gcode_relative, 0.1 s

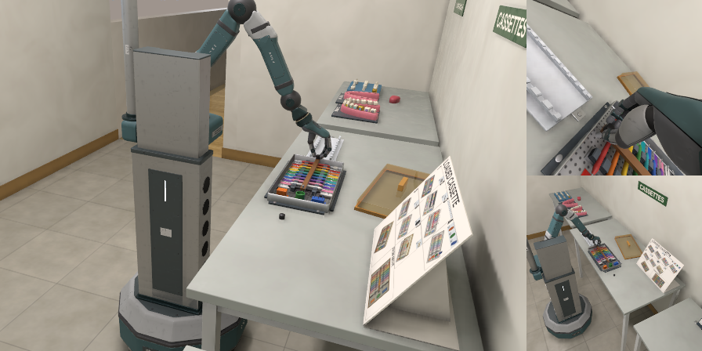R 150 -486 54, 1 -5 -100, 15 -99 5, 12, tips 15 34 124, 21 61 125, 4 61 125. Base. Camera -1438 -691 656, 88 23 -41, 28 -96 7

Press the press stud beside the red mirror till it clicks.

G91 G1 X0.0 Y0.0 Z0.0 A0.0 B0.0 C0.0 S9.8
M100 (thumb) 0.0 -2.9 0.0
M100 (index) 0.0 2.0 1.0
M100 (middle) -0.1 1.0 1.8
